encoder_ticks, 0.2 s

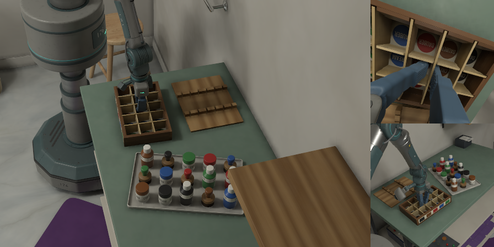R joints 39 52 101 0 27 -67, 456 -342 33, -1 1 -100, -47 88 2, 11. Torso joints 277. Base. Camera 953 -1713 1432, -16 68 -72, 96 26 4
2491,2641,3202,2053,2359,1283,11,277,0,0,2048

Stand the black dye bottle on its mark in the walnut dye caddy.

2491,2625,3208,2053,2368,1284,11,277,0,0,2048
